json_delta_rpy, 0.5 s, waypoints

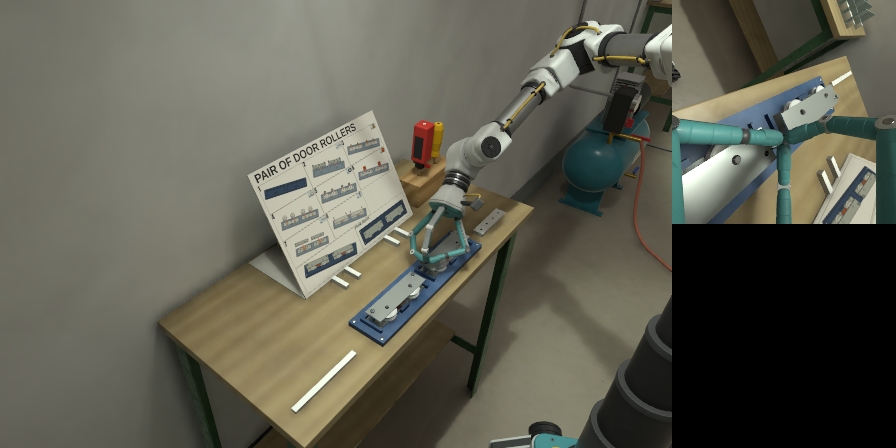R 486 -131 45, 24 75 -61, 92 1 38, 4, tips 0 -8 167, 7 4 168, -8 4 167. Base. Camera 490 732 801, 17 -78 -60, -98 -21 -1

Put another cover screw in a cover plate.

{"arm": {"position": {"x": 2.6, "y": -3.3, "z": 1.7}, "rotation": {"roll": 7.4, "pitch": -1.2, "yaw": -0.5}, "grip": 0.00, "thumb": {"thumb_x": 0.0, "thumb_y": 1.3, "thumb_z": 0.2}, "index": {"index_x": -3.0, "index_y": -1.5, "index_z": -1.3}, "middle": {"middle_x": 1.9, "middle_y": -0.7, "middle_z": -0.9}}, "base": {"forward": -0.6, "left": 0.3, "turn_left": 0.0}}
